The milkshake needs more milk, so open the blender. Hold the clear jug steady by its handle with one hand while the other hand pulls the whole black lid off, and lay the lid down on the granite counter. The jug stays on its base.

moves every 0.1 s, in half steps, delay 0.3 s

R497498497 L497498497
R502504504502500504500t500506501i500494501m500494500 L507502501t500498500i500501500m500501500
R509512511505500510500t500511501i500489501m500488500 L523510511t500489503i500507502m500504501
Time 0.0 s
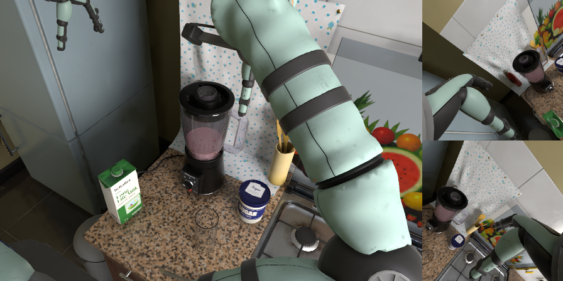C544 R520573354500600500550500586081t513490603i518589604m503590605e537567276 L436572398500600500450500414081t513510603i518411604m503411605e356556392

R518528522509500517500t500511501i500488501m500488500 L547522520499502499500t500498501i500502501m500503500
R527544536514500524500t500512500i500489500m500488500 L572534529497502497500
R534554543515498528500t500505500i500498500m500499500 L586542534497502497500
R535556544515498531500t501519500i500489500m500494500 L590544535498504496500
R533556544517500532500t500503500i500497500 L589542534
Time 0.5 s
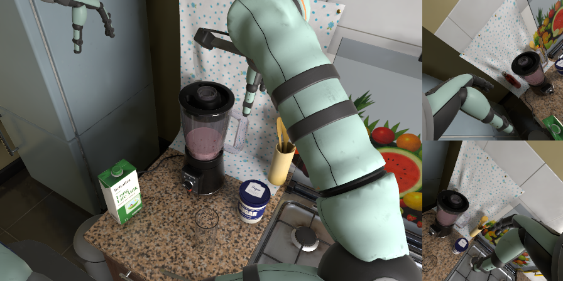C544 R522577358490599505550501586065t513500605i518577606m503578605e538571276 L443576401500600499449499414079t513505605i518415605m503414606e361558393

R530556544517500532500t500511499i500493499 L585542533498504496500
R528556543517500532500t500495500i500501500 L582544533
R528556543518500531500t500496500 L580548534501502496500
R527558544518500531500 L580554531503502494500
R526562546518500531500i500501500 L580558531503502494500
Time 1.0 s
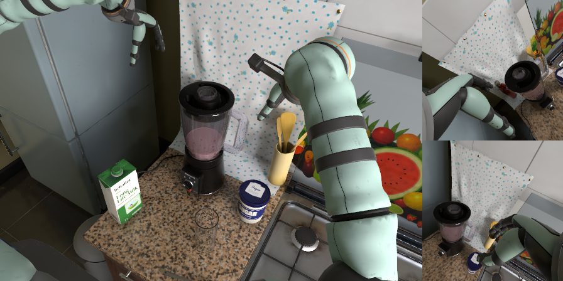C544 R531594372461590518549504587044t513513605i518568605m503571605e541587278 L469588411501600495446497416081t513508604i518413605m503414605e382568396

R520564546518502531500 L577560531503502494500
R511568543521504530500 L576560530503502494500
R507568542522504529500 L563548523503502494500
R506568541521506528500 L544532514504502496500
R503568541521506528500 L523516508
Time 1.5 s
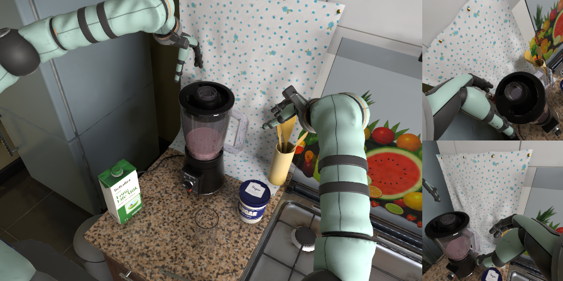C544 R538610385437571531548504588050t513508605i518570606m503571605e541605282 L491604420504600495445498417081t513508604i518413605m503414605e403579391

R501568540521504528500 L506504503
R498556534516504524500
R498540526512504517500
R498520514507502510500
R496506504
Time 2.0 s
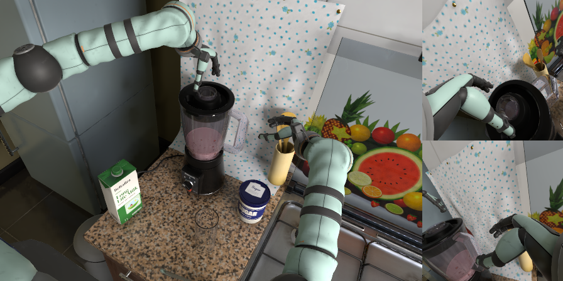C544 R541629396422544545550501586050t513508605i518570606m503571605e534624290 L501611424505600496444500417081t513508604i518413605m503414605e415583383

hold
hold
hold
hold
hold
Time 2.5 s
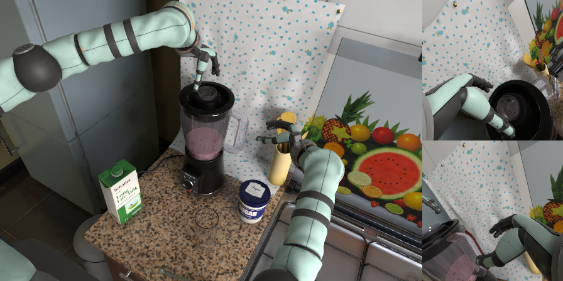C544 R541634399420537548551500586050t513508605i518570606m503571605e530629294 L501611424506600497444501417081t513508604i518413605m503414605e415583383

R493492499 L490496499
L489494498
hold
hold
hold
R486502506t500502500i500499500m500499500 L498514496501508501500
